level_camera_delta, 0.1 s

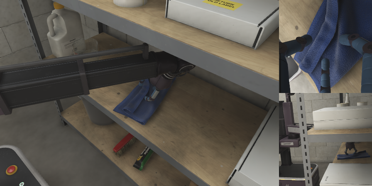R 41 597 683, -42 84 34, 74 54 -41, 56, tips 0 -36 147, 32 18 147, -31 18 146. Camera 1176, 1 67 74, 100 -1 0

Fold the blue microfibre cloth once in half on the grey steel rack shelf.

R487521496485498487500t500500500i500500500m500500500
